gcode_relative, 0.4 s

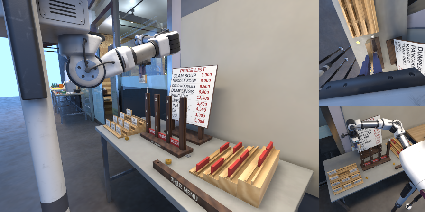R 646 336 405, 1 1 -100, 100 0 1, 9. Base. Camera 131 -537 391, 59 79 -18, 80 -60 -1

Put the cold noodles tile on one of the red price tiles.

G91 G1 X10.7 Y-75.1 Z-17.3 A0.0 B0.0 C0.0 S0.1
